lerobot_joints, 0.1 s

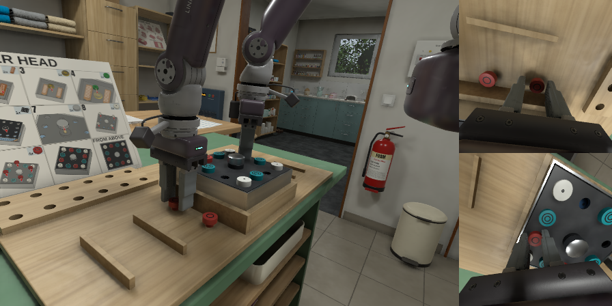R joints -32 43 33 75 0 28 -4, 429 42 94, 1 1 -100, -58 81 0, 24. L joints 6 46 39 77 1 18 -96, 448 230 36, 0 -1 -100, 100 1 0, 37. Torso joints 851. Base. Camera 121 534 262, 56 -78 -28, -80 -60 9
{"right_j1.pos": -31.8, "right_j2.pos": 42.6, "right_j3.pos": 33.3, "right_j4.pos": 74.7, "right_j5.pos": 0.4, "right_j6.pos": 28.5, "right_j7.pos": -4.3, "right_grip.pos": 26, "left_j1.pos": 6.2, "left_j2.pos": 45.9, "left_j3.pos": 38.7, "left_j4.pos": 77.4, "left_j5.pos": 0.9, "left_j6.pos": 18.4, "left_j7.pos": -96.5, "left_grip.pos": 39, "t1.pos": 850.8, "forward.pos": 0.0, "left.pos": 0.0, "turn_left.pos": 0.0}

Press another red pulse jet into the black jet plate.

{"right_j1.pos": -31.8, "right_j2.pos": 43.7, "right_j3.pos": 33.5, "right_j4.pos": 74.1, "right_j5.pos": 0.5, "right_j6.pos": 27.9, "right_j7.pos": -4.5, "right_grip.pos": 14, "left_j1.pos": 6.2, "left_j2.pos": 45.9, "left_j3.pos": 38.5, "left_j4.pos": 77.3, "left_j5.pos": 0.9, "left_j6.pos": 18.7, "left_j7.pos": -96.5, "left_grip.pos": 39, "t1.pos": 849.4, "forward.pos": 0.1, "left.pos": 0.0, "turn_left.pos": 0.0}
